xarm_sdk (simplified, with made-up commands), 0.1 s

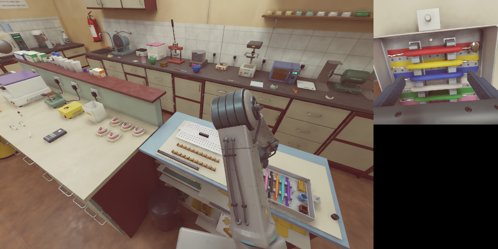R 479 -91 54, 0 0 -100, 95 -31 0, 110. Base. Camera 7 165 725, 75 14 -64, 18 -98 0
arm.set_servo_cartesian([479.5, -90.7, 53.6, -179.9, 0.1, 71.8])
arm.set_gripper_position(850)
base.move(0.0, 0.0, 0.0)

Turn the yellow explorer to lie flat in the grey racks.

arm.set_servo_cartesian([484.8, -73.2, 60.4, -179.9, 0.1, 72.0])
